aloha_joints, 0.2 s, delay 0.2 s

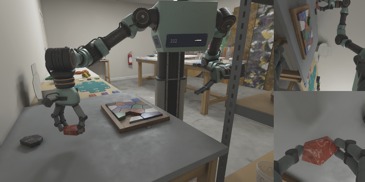R joints 6 57 86 56 -94 116, 431 -555 67, 0 -1 -100, -49 -87 1, 57, tips 0 -38 146, 12 36 146, -12 36 146. L joints -41 11 134 89 -83 92, 202 28 162, 0 -99 -15, -4 -15 99, 126, tips 0 75 145, 12 -74 147, -12 -74 147. Torso joints 769. Base. Camera 948 -392 328, -95 13 -27, 14 99 -3
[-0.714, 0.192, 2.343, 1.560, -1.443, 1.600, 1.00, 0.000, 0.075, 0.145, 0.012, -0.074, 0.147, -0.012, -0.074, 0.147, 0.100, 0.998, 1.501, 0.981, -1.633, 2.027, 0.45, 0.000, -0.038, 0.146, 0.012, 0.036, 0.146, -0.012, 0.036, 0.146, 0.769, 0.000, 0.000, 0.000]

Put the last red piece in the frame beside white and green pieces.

[-0.714, 0.192, 2.343, 1.559, -1.442, 1.601, 1.00, 0.000, 0.075, 0.145, 0.012, -0.074, 0.147, -0.012, -0.074, 0.147, -0.172, 1.107, 1.896, 1.077, -1.551, 1.642, 0.33, 0.000, -0.027, 0.144, 0.012, 0.027, 0.145, -0.012, 0.027, 0.145, 0.769, 0.000, 0.000, 0.000]
